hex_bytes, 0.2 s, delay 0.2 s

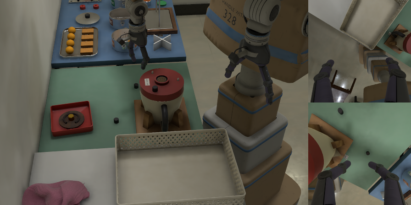R -62 945 1344, 1 100 0, -59 0 81, 43, tips 0 -30 146, 0 30 146. L 255 721 912, 0 100 0, -63 0 78, 126, tips 0 75 146, 0 -74 147. Base. Camera 1103, 0 65 76, 100 0 0

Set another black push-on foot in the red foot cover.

7B68CC9CF8077FF800A788008008008008008007FD8087FD800800800000800800800800800800800800800
